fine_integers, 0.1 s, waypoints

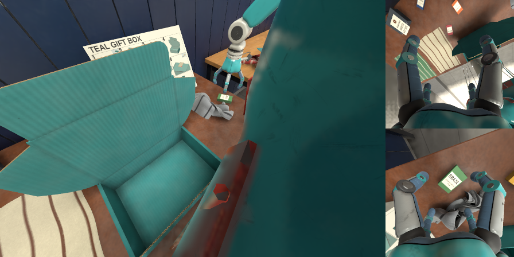R 267 -618 91, 1 0 -100, -23 97 0, 99, tips 0 -57 123, 56 0 123, 0 56 123, -56 0 123. L 483 -11 521, 0 0 -100, 0 -100 0, 126, tips 0 73 123, 73 0 123, 0 -73 123, -73 0 123. Base. Head -58 52. Camera 116 -64 449, 33 -52 -79, -85 -53 0
26705,-61775,9076,-3694,31098,-28,9935,0,-5661,12337,5612,0,12317,0,5615,12317,-5614,0,12317,48347,-1098,52149,31413,18,-12,12610,0,7274,12311,7281,0,12308,0,-7281,12308,-7280,0,12308,0,0,0,-10117,9083

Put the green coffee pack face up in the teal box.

26893,-61821,5882,-3701,31069,-85,9915,0,-5634,12332,5647,0,12314,0,5649,12313,-5650,0,12313,48353,-1094,52097,31415,18,-3,12610,0,7274,12311,7281,0,12308,0,-7281,12308,-7280,0,12308,0,-1,-1,-10088,9081
